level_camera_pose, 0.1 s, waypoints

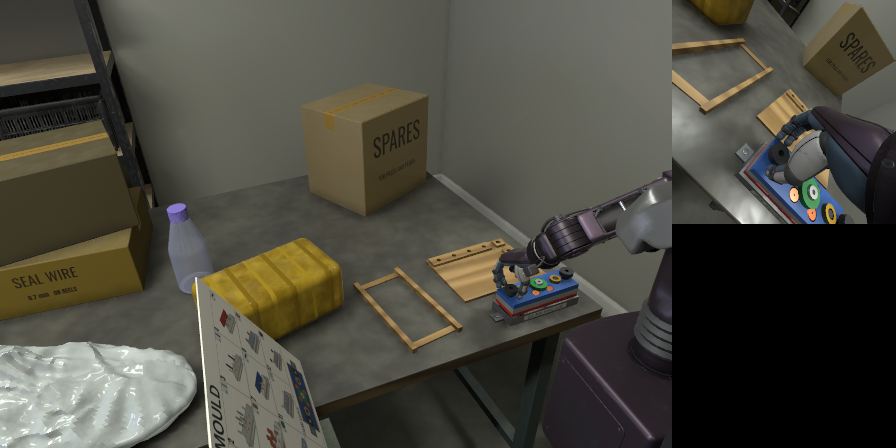R 324 666 793, 0 100 0, -48 0 88, 35, tips 12 16 104, 20 63 105, 5 63 105, -8 34 56, -18 33 50. Base. Camera 741, -4 52 85, 100 7 0
R581666448500600500452500588035t500500500i500500500m500500500r500500500l500500500 B500500500

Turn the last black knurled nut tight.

R581667449500600500426500567026t500504500i499495500m500495500r500500499
